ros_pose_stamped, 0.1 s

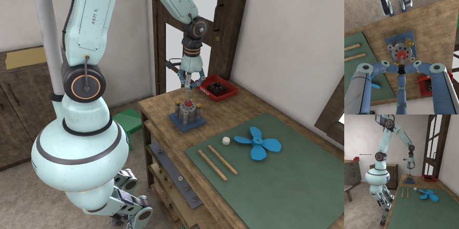R 371 -33 185, 0 0 -100, 72 69 0, 16, tips 0 -16 132, 14 8 132, -14 8 132. Base. Camera -101 -642 666, 42 65 -63, 85 -53 1
pose: {position: {x: 0.3711, y: -0.0334, z: 0.1854}, orientation: {x: -0.392, y: -0.920, z: 0.002, w: 0.001}}
gripper: {position: 0.0156}
thumb: {thumb_x: 0.0000, thumb_y: -0.0162, thumb_z: 0.1322}
index: {index_x: 0.0137, index_y: 0.0076, index_z: 0.1321}
middle: {middle_x: -0.0135, middle_y: 0.0077, middle_z: 0.1321}
base: {forward: 0.0000, left: 0.0000, turn_left: 0.000}

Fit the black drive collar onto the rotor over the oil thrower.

pose: {position: {x: 0.3710, y: -0.0333, z: 0.1806}, orientation: {x: -0.392, y: -0.920, z: 0.002, w: 0.001}}
gripper: {position: 0.0011}
thumb: {thumb_x: 0.0000, thumb_y: -0.0114, thumb_z: 0.1294}
index: {index_x: 0.0072, index_y: 0.0031, index_z: 0.1278}
middle: {middle_x: -0.0070, middle_y: 0.0033, middle_z: 0.1279}
